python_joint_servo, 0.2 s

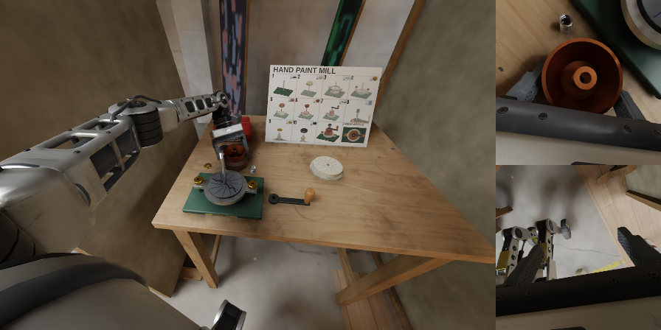R joints 18 130 -22 131 121 -67 20, 270 -380 155, 0 0 -100, 0 -100 0, 110. L joints 80 35 -92 40 -60 97 -121, 518 273 17, -33 -47 -82, -82 57 0, 91. Torso joints 372. Base. Head 25 42. Camera 116 35 411, 67 31 -67, 42 -91 0
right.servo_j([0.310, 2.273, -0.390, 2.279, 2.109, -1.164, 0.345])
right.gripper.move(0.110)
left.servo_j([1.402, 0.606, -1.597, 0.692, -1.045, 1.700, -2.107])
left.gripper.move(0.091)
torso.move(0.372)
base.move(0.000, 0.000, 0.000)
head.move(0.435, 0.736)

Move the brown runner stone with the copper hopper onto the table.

right.servo_j([0.312, 2.273, -0.392, 2.280, 2.109, -1.163, 0.344])
left.servo_j([1.402, 0.608, -1.597, 0.698, -1.045, 1.698, -2.104])
left.gripper.move(0.080)
head.move(0.434, 0.736)
